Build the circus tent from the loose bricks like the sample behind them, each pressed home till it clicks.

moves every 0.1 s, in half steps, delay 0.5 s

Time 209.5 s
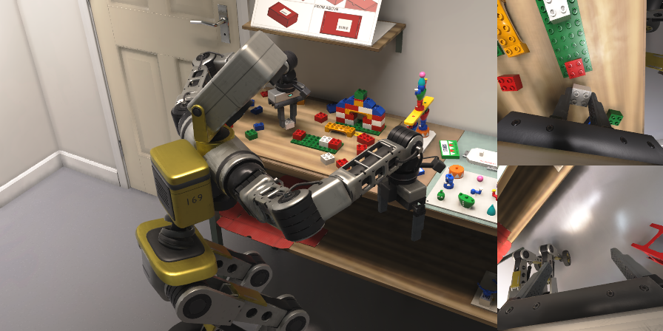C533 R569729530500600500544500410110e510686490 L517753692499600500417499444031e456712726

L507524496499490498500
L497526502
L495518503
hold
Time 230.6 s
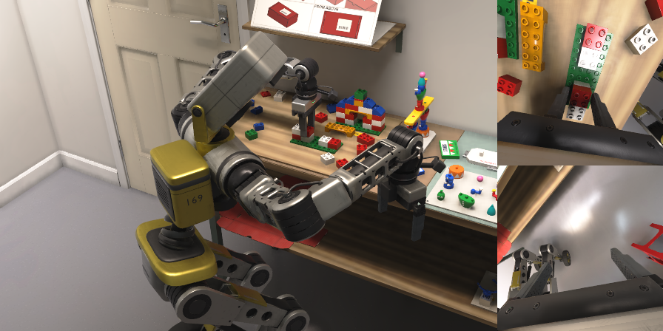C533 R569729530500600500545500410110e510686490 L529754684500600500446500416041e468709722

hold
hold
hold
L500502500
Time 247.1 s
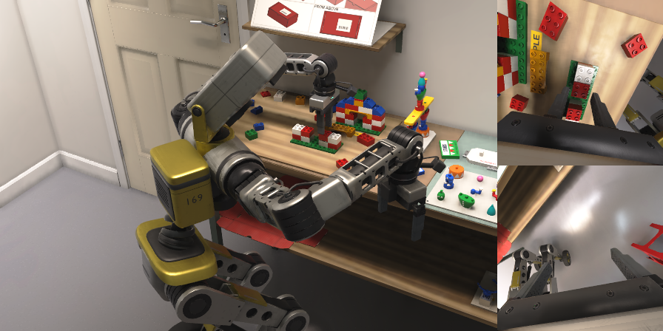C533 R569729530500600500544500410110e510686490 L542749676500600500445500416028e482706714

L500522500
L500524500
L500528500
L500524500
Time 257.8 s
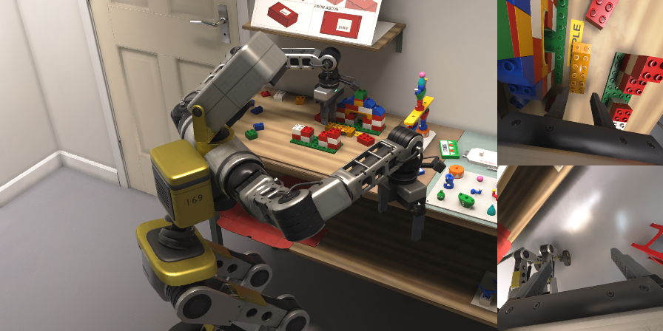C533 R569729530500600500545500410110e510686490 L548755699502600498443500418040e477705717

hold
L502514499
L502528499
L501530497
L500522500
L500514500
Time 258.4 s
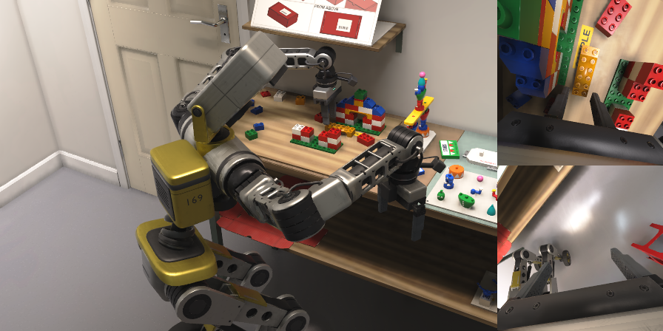C533 R569729530500600500545500410110e510686490 L549755700506600496447500415040e475706718

L500506500500500500460
hold
L500500500
hold
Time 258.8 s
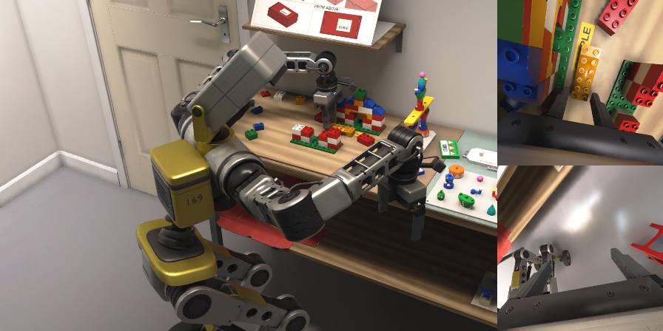C533 R569729530500600500545500410110e510686490 L549760699506600496447500415040e476708718

hold
hold
hold
hold
L500498500500498500500
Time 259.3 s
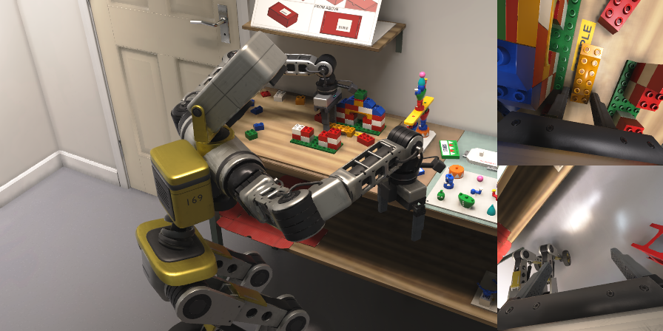C533 R569729530500600500544500410110e510686490 L549762699506600496447500415039e476708718

L495484496499492498500
L488470488497484495500
L477466479496468490500
L467468473495456489500
L451460478495454489500
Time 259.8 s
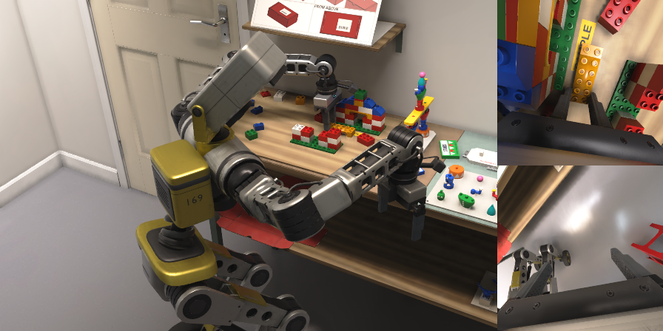C533 R569729530500600500544500410110e510686490 L549761699506600496448500415031e476708718

L439452486496460490500
L440452490498478497500
L448462492500498504500e464480506
L461478486501520509500
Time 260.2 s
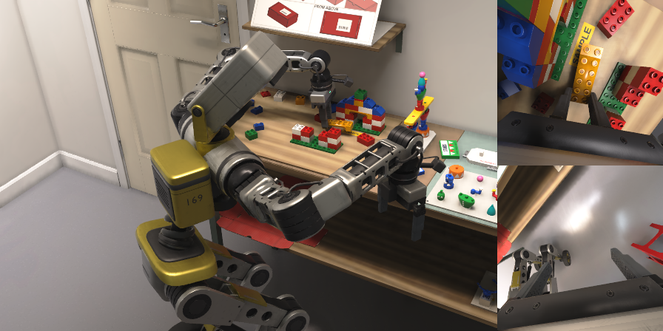C533 R569729530500600500544500410110e510686490 L544755695513599496468500405031e469706721

L475492478502536511500
L485506472504546510500
L491514470504548510500
L497516476504538510500
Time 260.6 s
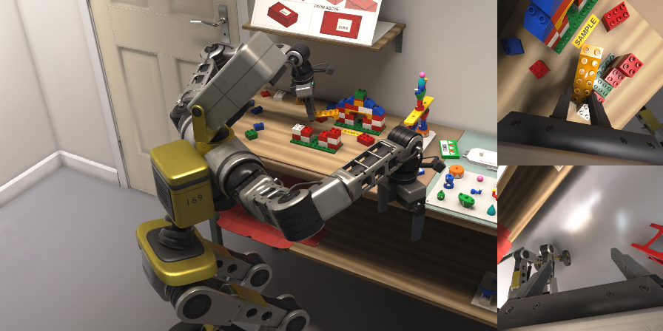C533 R569729530500600500544500410110e510686490 L532745693517598497485500401031e457702724

L501516483503524505500
L500510493501510502500
L499504498
hold
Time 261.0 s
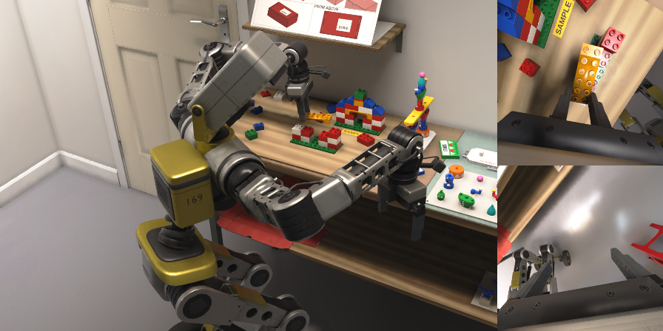C533 R569729530500600500545500410110e510686490 L527746687508600496451500413031e460702723

hold
hold
hold
hold
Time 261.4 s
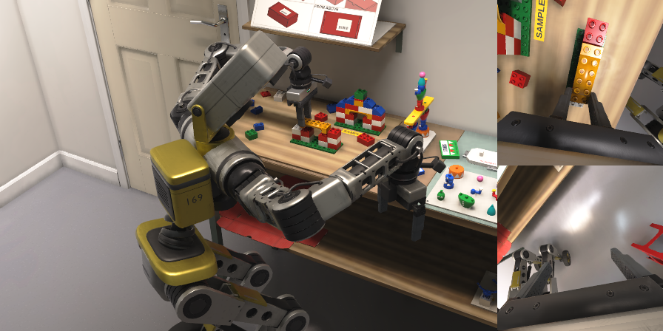C533 R569729530500600500545500410110e510686490 L527748685506600496445500416031e462702723

L503504498
L506508499
L504510500
L502508499
L501506497
L503504498
L502506499
L500508500
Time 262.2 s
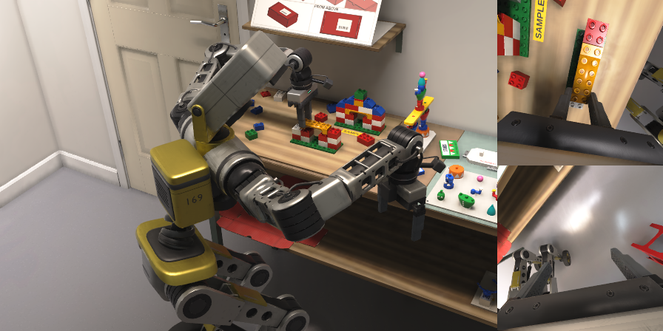C533 R569729530500600500544500410110e510686490 L528749685506600496445500416031e463703723

L498506501
L498504501501502502510
hold
L500502500500500500500
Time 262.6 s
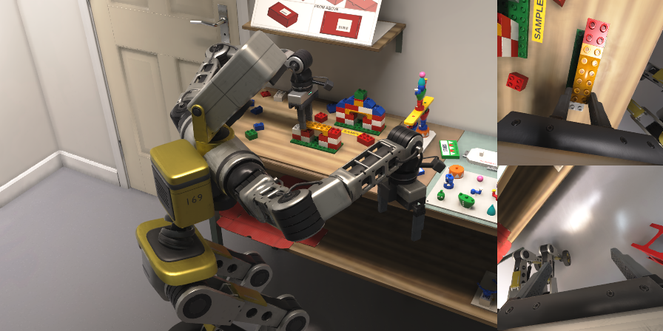C533 R569729530500600500545500410110e510686490 L528750684506600496445500416031e463703723

hold
L502496499
L514478492502500503500
L527462483504500507500
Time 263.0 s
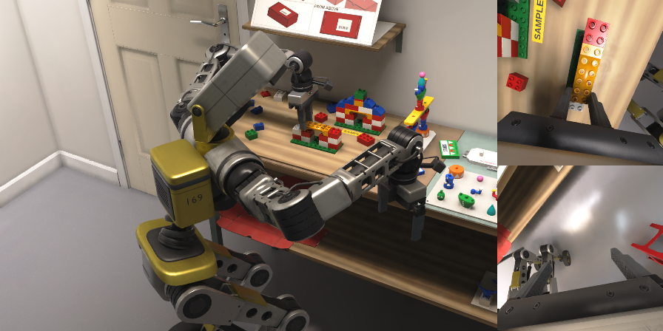C533 R569729530500600500544500410110e510686490 L528750685506600496445500417041e463703723

L535472476505500509500
L531492478504500507500
L519500488503500505500
hold
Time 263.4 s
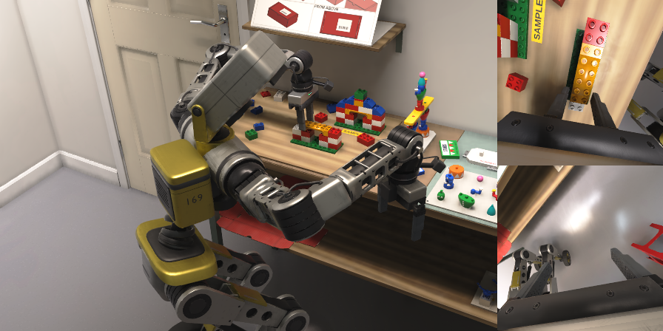C533 R569729530500600500545500410110e510686490 L529748684505600497445500417041e465702722

hold
L500500500499500498460
hold
hold
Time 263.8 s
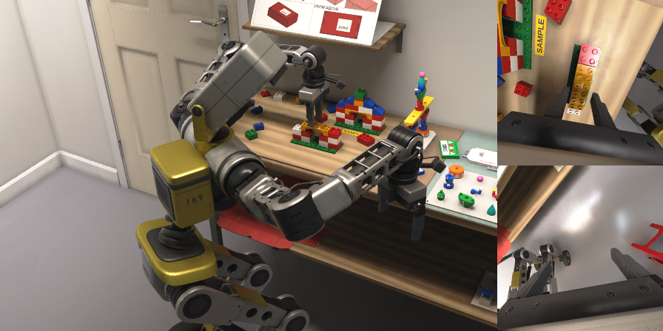C533 R569729530500600500545500410110e510686490 L536745680500600500445500417041e474699717

hold
L500502500
L500512500
L500522500
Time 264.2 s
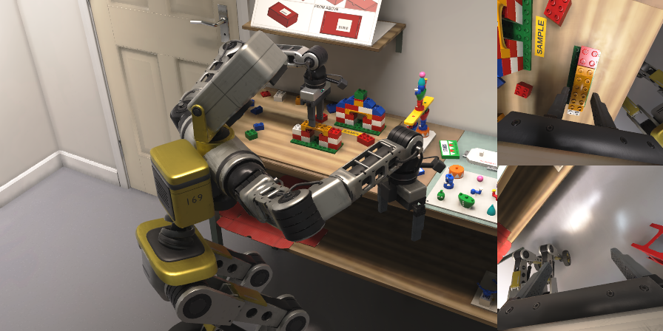C533 R569729530500600500544500410110e510686490 L536745680500600500445500417000e474699717

L500526500
L500526500e500502500
L500526500501500502500
L500522500
